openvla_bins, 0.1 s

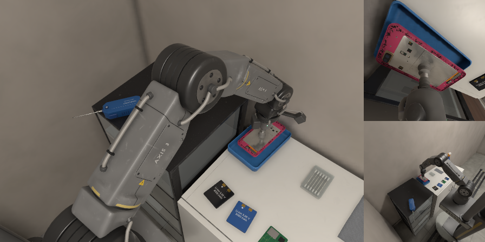R 254 44 903, 6 61 79, 3 79 -61, 0. Base. Camera 1611, -6 -61 -79

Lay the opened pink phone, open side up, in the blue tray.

128 132 133 128 128 128 0 128 128 128
